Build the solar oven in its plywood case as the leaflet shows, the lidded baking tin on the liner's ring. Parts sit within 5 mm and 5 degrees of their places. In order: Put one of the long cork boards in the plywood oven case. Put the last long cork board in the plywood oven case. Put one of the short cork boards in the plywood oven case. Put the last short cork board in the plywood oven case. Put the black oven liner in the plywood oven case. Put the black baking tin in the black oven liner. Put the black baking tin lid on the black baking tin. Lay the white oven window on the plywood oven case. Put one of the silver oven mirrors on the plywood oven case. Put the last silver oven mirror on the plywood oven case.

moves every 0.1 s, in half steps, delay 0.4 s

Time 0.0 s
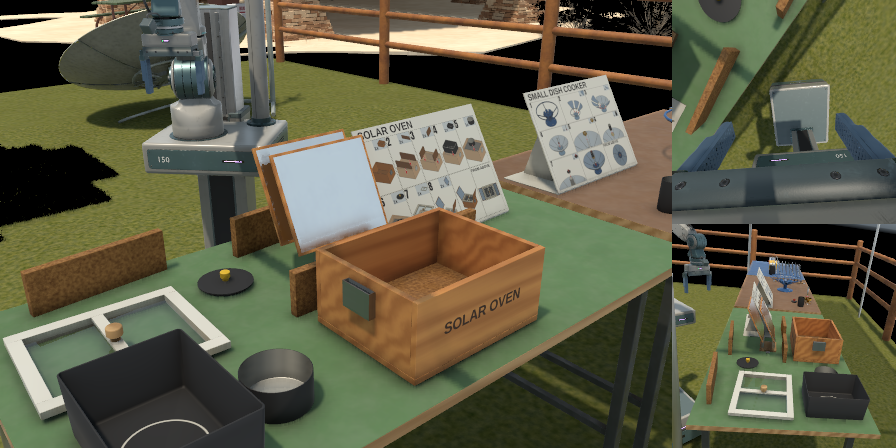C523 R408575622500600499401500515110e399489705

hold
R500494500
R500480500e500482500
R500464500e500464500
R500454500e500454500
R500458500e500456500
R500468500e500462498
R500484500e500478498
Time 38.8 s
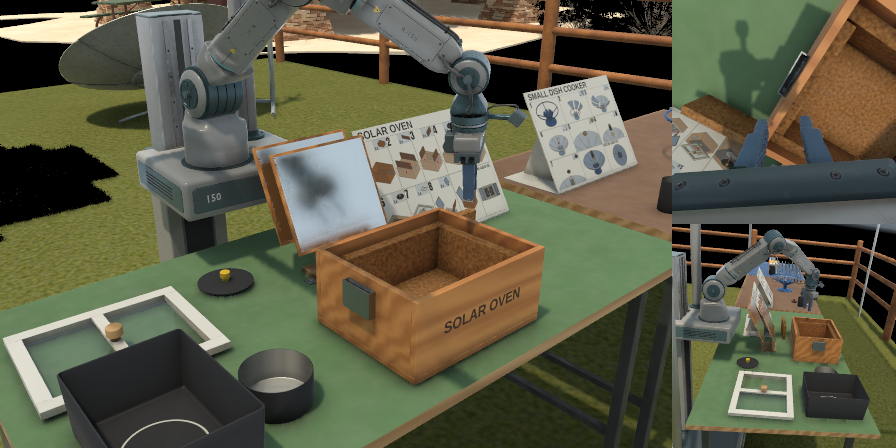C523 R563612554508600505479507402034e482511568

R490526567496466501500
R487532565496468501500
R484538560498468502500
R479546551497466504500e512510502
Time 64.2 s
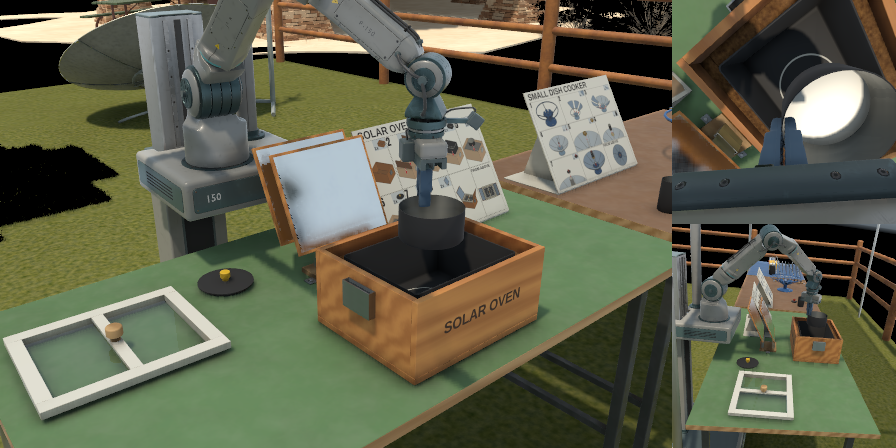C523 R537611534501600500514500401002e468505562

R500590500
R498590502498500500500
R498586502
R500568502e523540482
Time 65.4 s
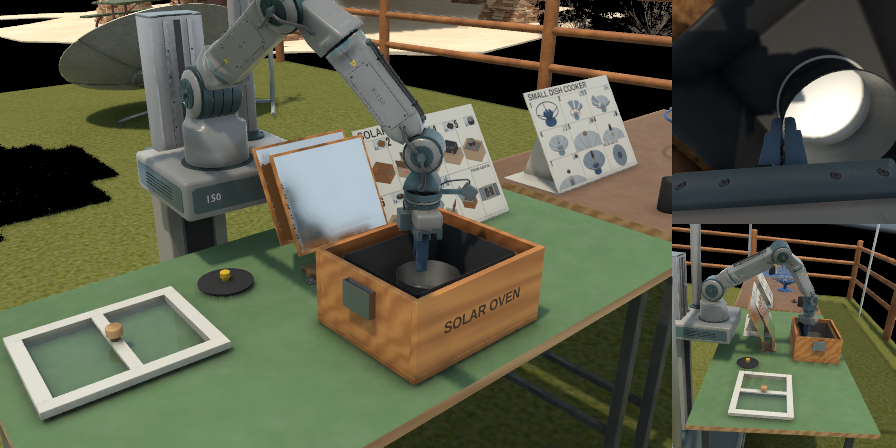C523 R537645534501600499514499401002e479522553

hold
hold
hold
R498488502
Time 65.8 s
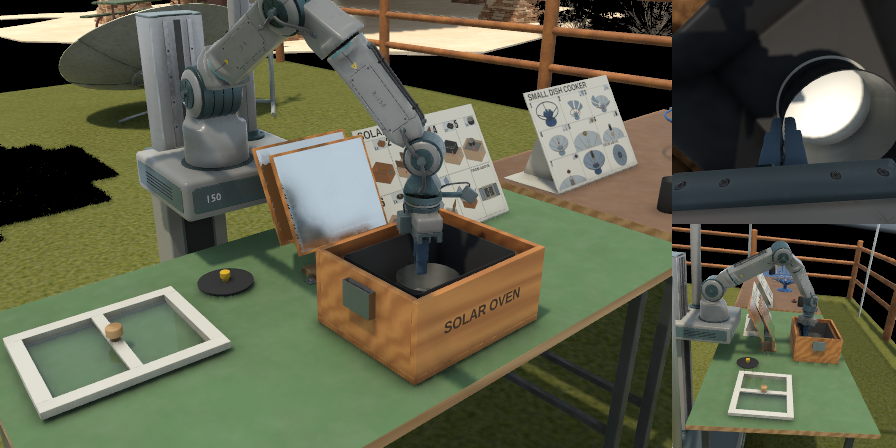C523 R537645534501600499514499401007e479523553

R500466500
R500440500
R500420500
R500410500
R500406500
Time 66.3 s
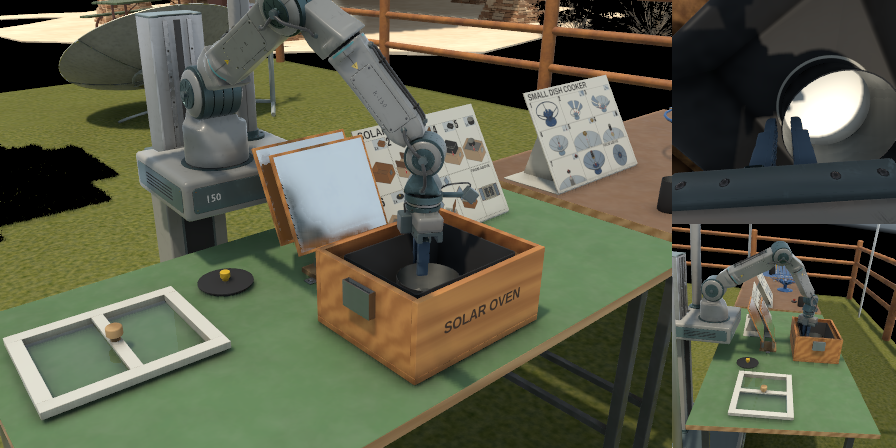C523 R537645534500600499514499401014e479523554

R500414500500500500540
R498430500500500500540
R500456500500500500534
R500480500
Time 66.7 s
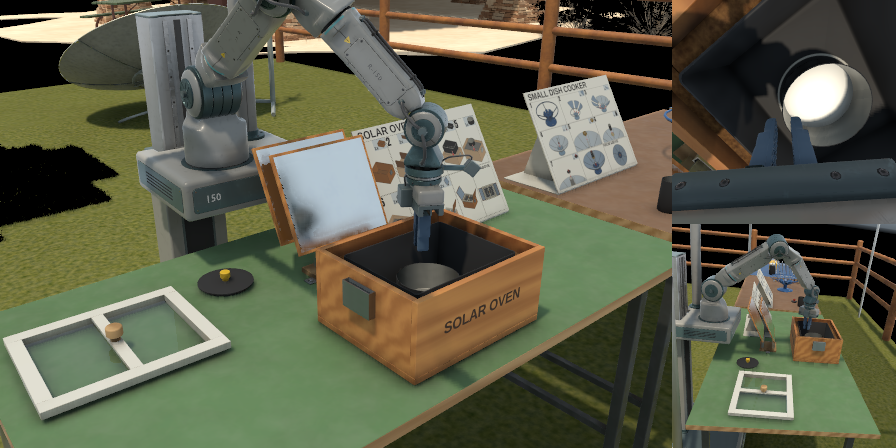C523 R537630534500600499514499401014e474514557

hold
hold
hold
hold
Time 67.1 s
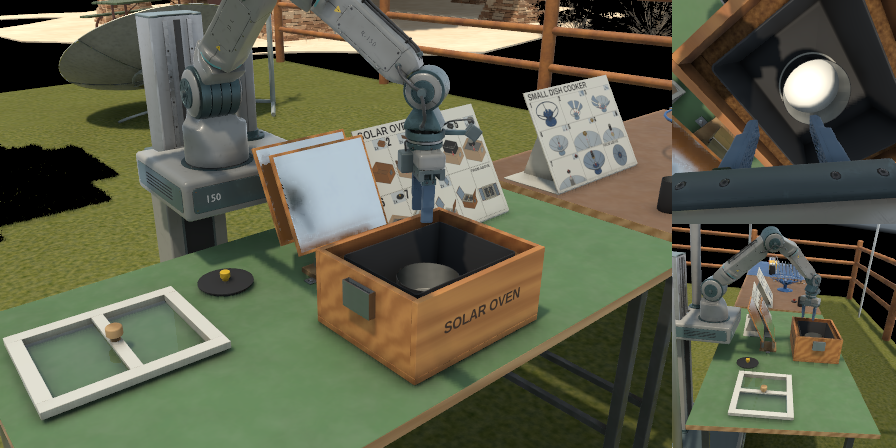C523 R537615534500600499514499401056e469507561

hold
B497500496
B489500486
R500500502 B478501471
R496498501 B466501459
R496498499 B456501451
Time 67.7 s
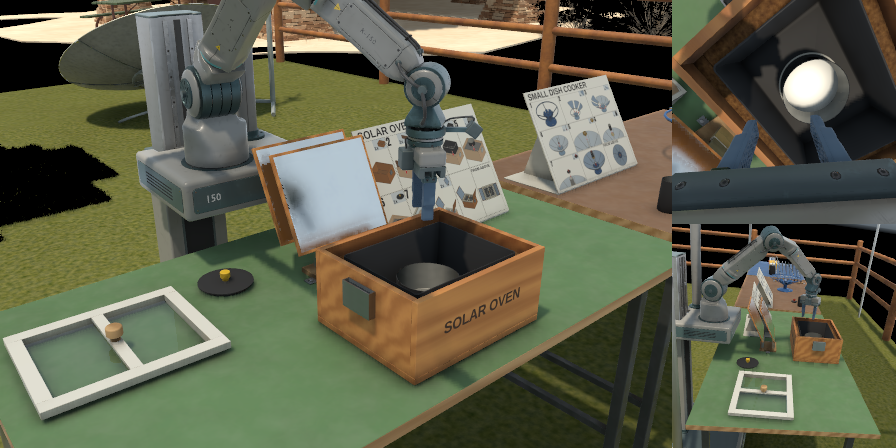C523 R537615534500600499514499401056e469507561

B449502443
B444503431
B441503425
R498500500 B441503426
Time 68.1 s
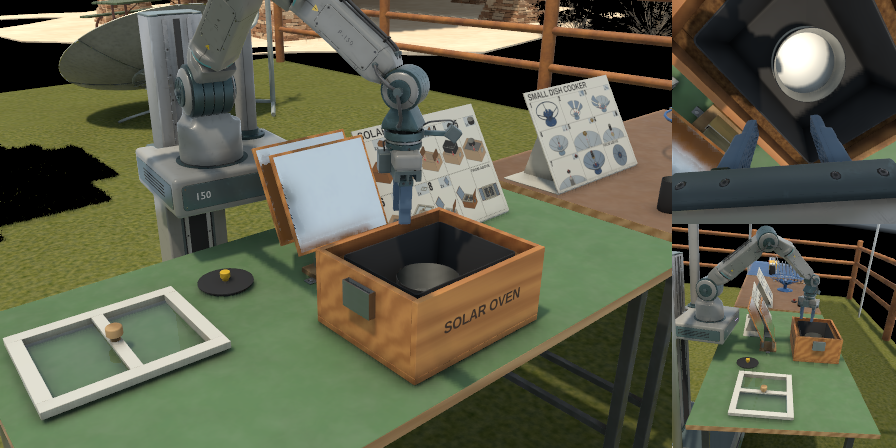C523 R521615531500600499503499400056e454507567

B444503429
R500500500 B450503434
B458502444
B467501458
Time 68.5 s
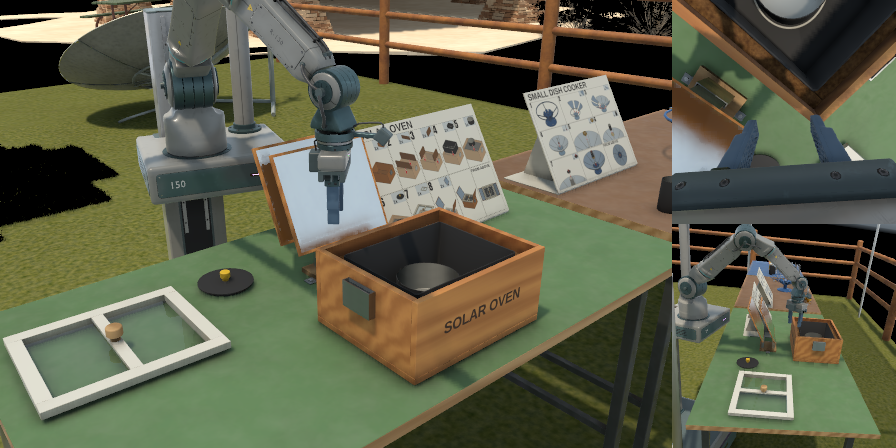C523 R493615532500600499486499401056e435507578

R504500499 B478500473
B489500487
R504502499
hold
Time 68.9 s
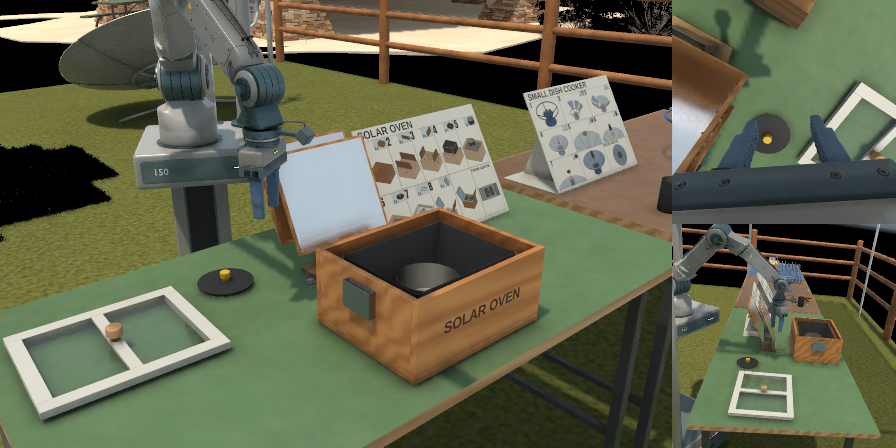C523 R459615540500600499465499406056e411507597

hold
hold
hold
hold
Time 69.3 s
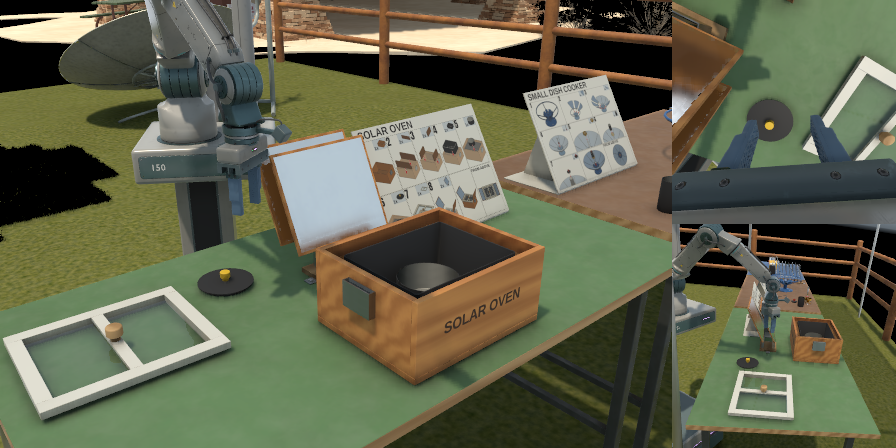C523 R455615543500600499463499407056e410507600

hold
hold
hold
hold
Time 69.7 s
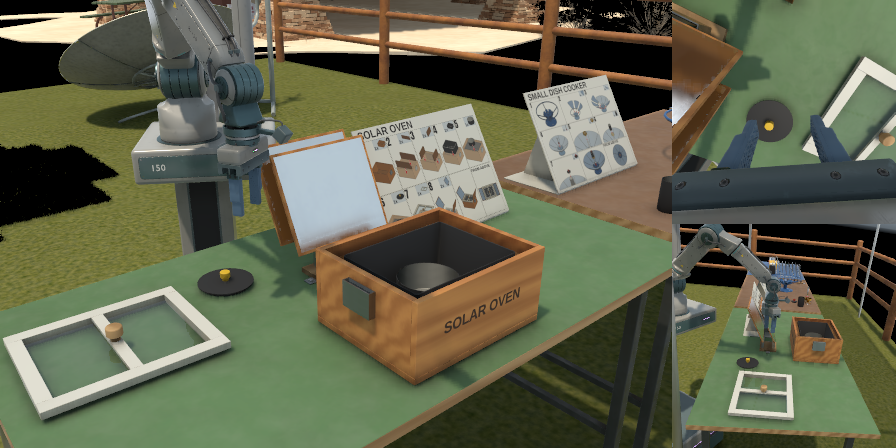C523 R455615542500600499462499407056e410507600

R490520512500508500500
R480542525500518500500
R468564535500524500500
R463576538500528500500
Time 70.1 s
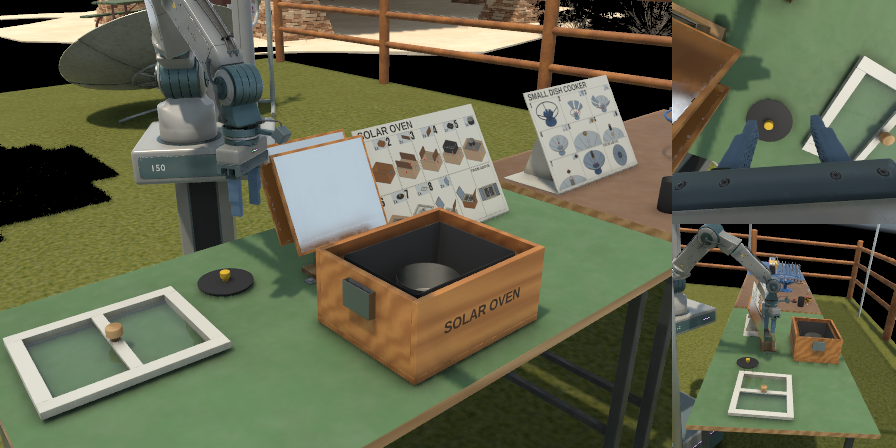C523 R455615542500600499462499407056e409507600

R460584544502526500500
R462584546502520500500
R463584548500514500500
R465580549500510500500
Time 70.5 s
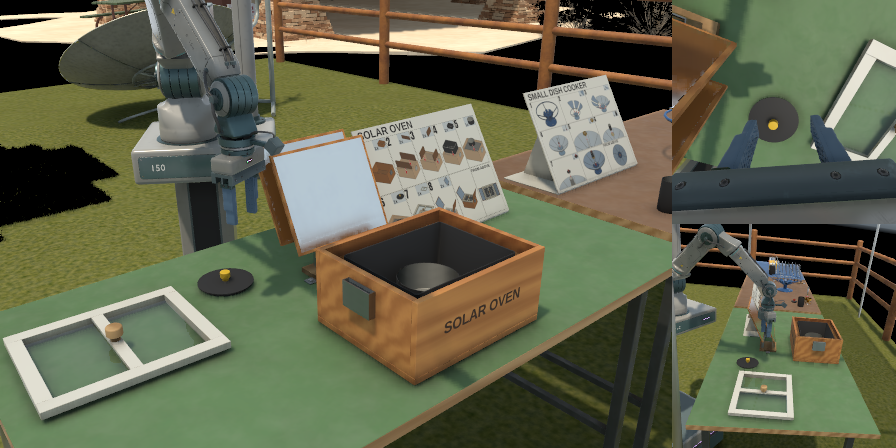C523 R450625547500600499451499413056e410508599

R474566542500506500500
R480550533500504500500
R491526519
R495510507
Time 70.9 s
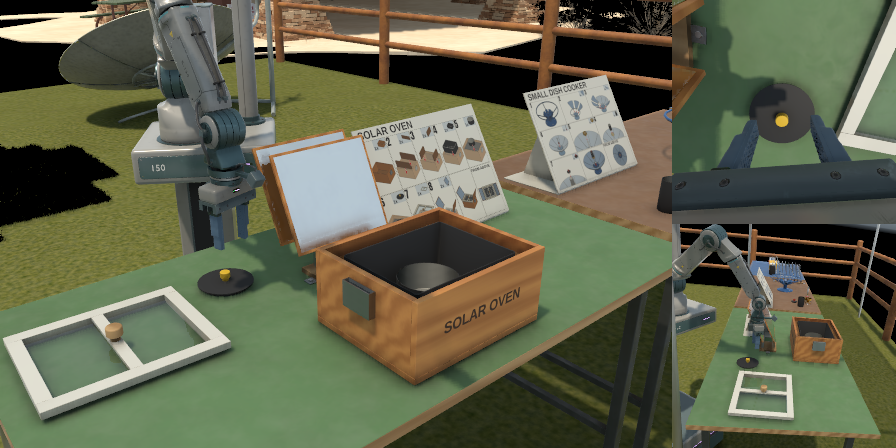C523 R443640555500600500440499420056e411511597

hold
hold
R497520495
R493542493
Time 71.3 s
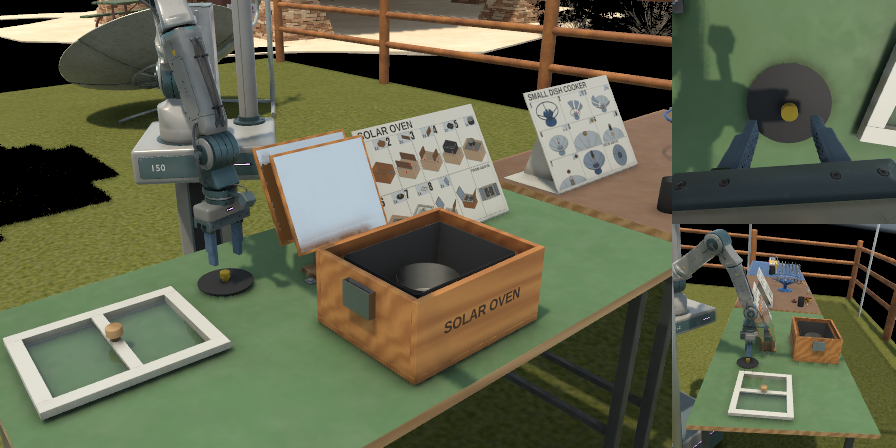C523 R439651562500600500437500422056e414514594

R495552493
R499544496
R500526500
R500510500
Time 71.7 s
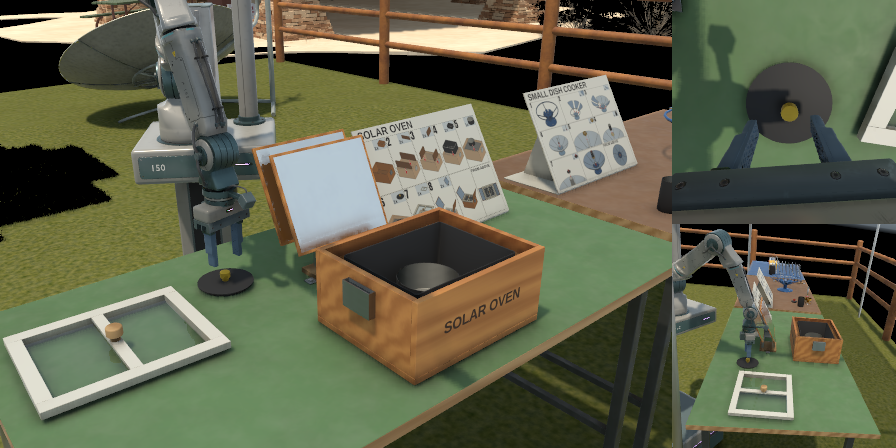C523 R439652562500600500437500422056e414515593

hold
hold
R500500500500500500460
R500500500500500500460
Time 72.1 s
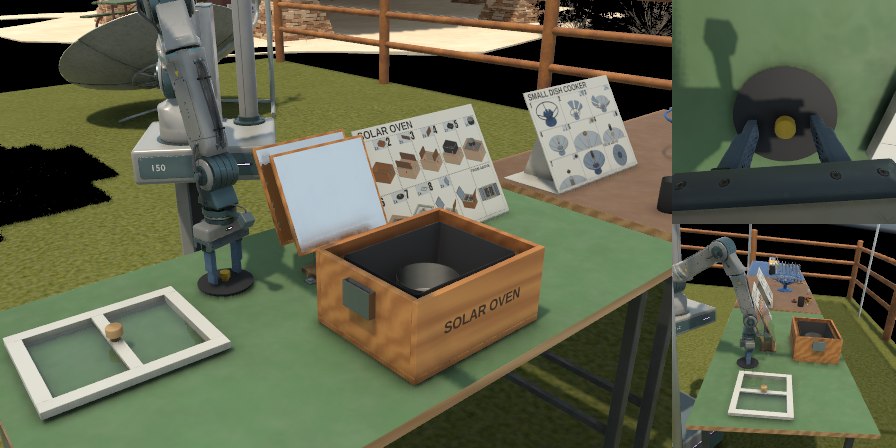C523 R438661561500600500437500422056e417522589

R500500502500500500460
R500498502500500500479
hold
hold
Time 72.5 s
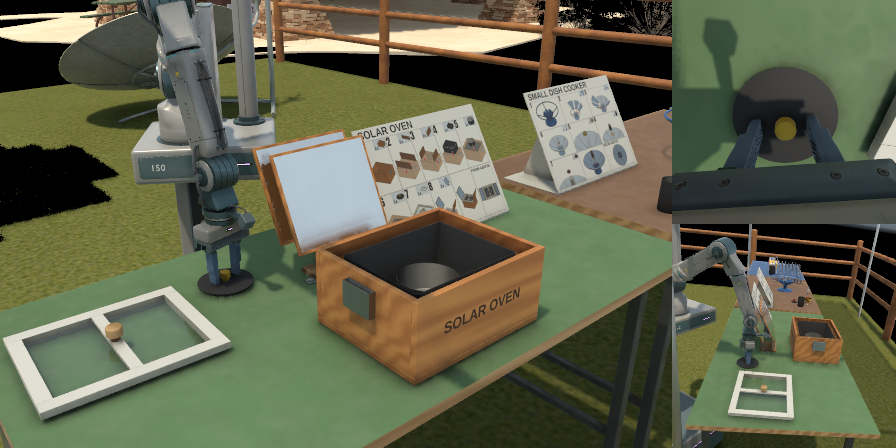C523 R438661561500600500437500422021e417522589

R499488496
R499464492500502500500
R497442473500510500500
R490428450500520500500
R487426425500528498500
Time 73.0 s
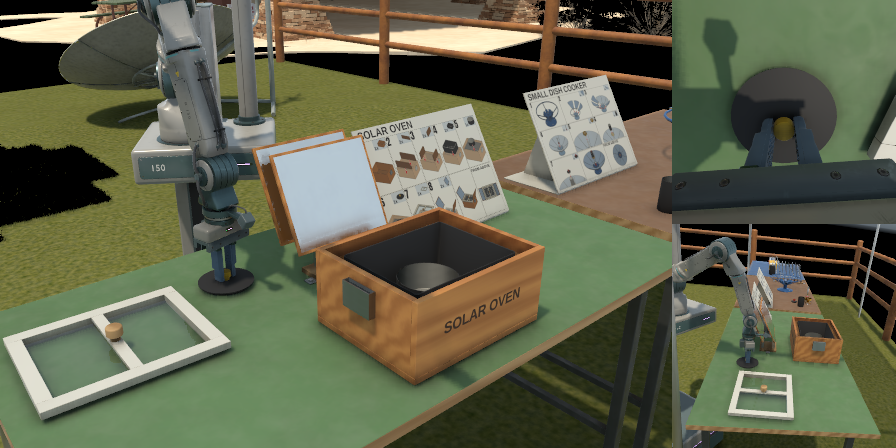C523 R438661561500600500437500422021e417522589

R485428410500532498500
R484434406500534500500
R482438402500536500500
R481442399498538500500
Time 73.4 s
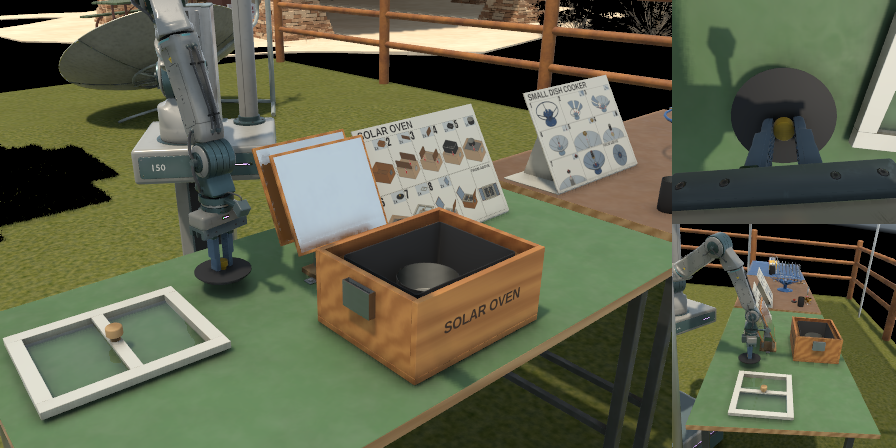C523 R437651556499600500432499427021e412516592

R479446397498538500500
R481450397500536500500
R481450397500534500500
R480454401498530500500
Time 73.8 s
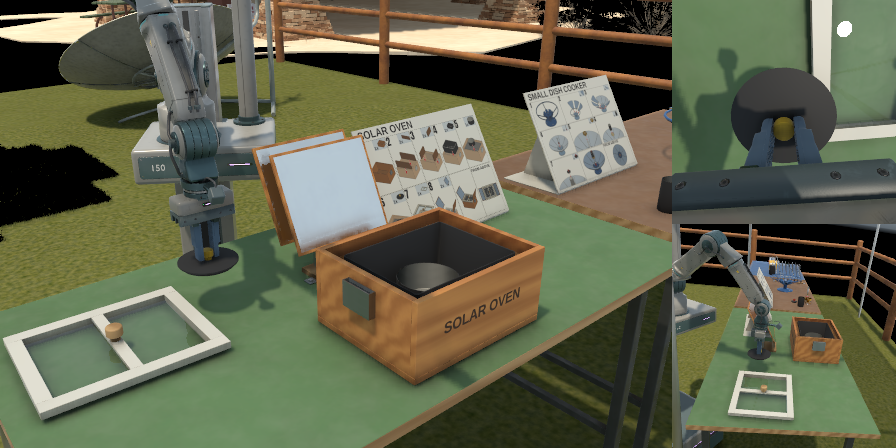C523 R433635534500600500415500448021e406516591

R483458412498524502500
R485464424500520502500
R487470435500516500500
R489480456498512500500
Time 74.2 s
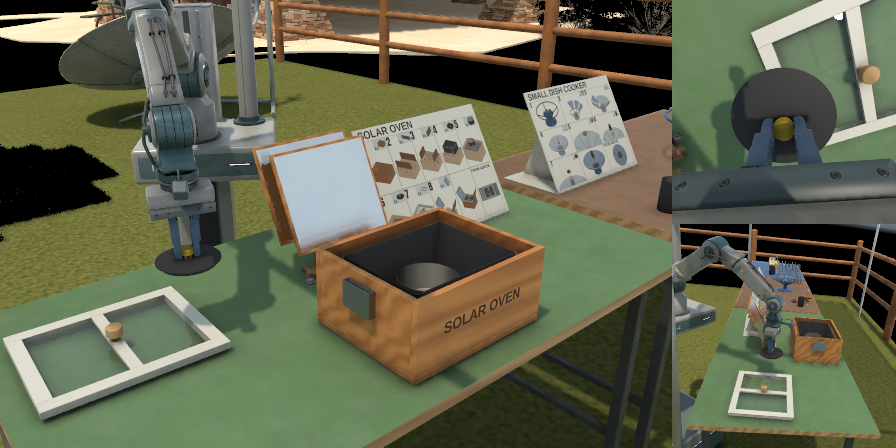C523 R430626516501600500405501468021e406522588

R494490479
hold
hold
hold
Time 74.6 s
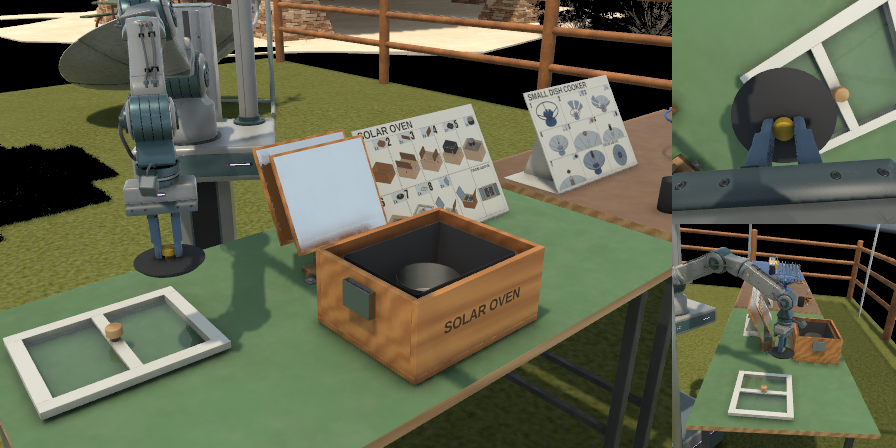C523 R426618499500600500401500484021e408535581

B501500503
B505500514
B511500529
R504500499 B517501546
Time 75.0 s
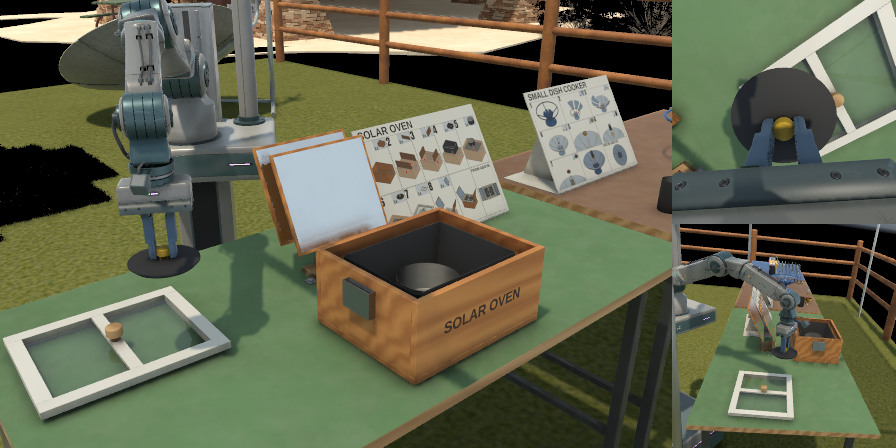C523 R426617497500600499401500486021e408535581

R506502499 B522501559
B525502569
R502500500 B527502574
B529502577
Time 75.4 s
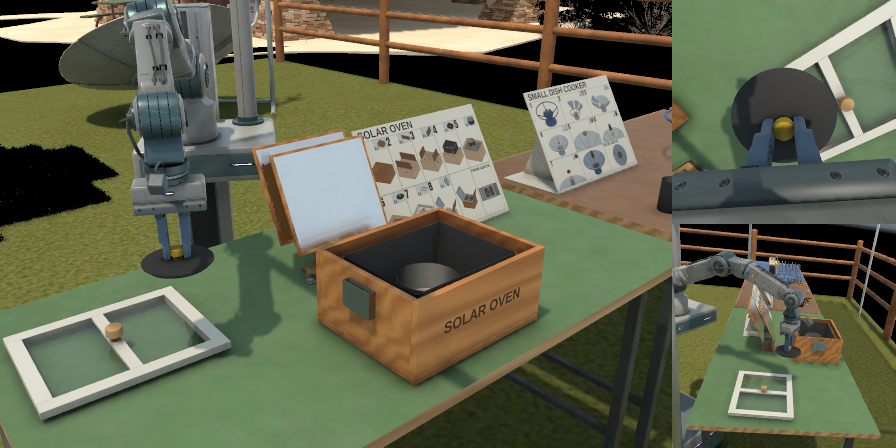C523 R435617496500600499402500481021e411535579

R502498502 B529502576
B527502573
B524502566
B521501555
